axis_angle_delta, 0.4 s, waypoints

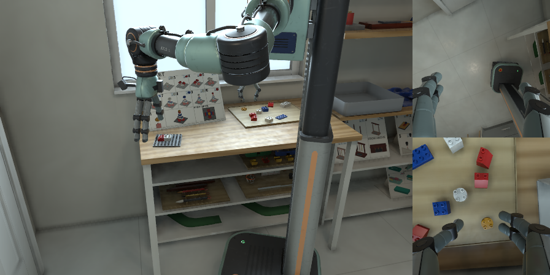R 205 -627 85, -3 19 -98, 89 46 6, 59, tips 0 -39 145, 12 37 146, -12 37 147. L 367 396 336, 0 0 -100, 0 -100 0, 126, tips 0 75 145, 12 -74 147, -12 -74 147. Base. Camera 7 1217 717, 21 -88 -43, -97 -23 -1

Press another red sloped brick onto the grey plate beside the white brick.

right position: 0.0 0.0 0.0; rotation: 0.92 0.10 -0.39 0.1; gripper: 5.9; thumb: 0.0 0.0 0.0; index: 0.0 0.0 0.0; middle: 0.0 0.0 -0.1
left position: 0.0 -0.1 0.0; rotation: 0.85 0.52 -0.01 0.1
base: 1.3 -4.3 -8.0
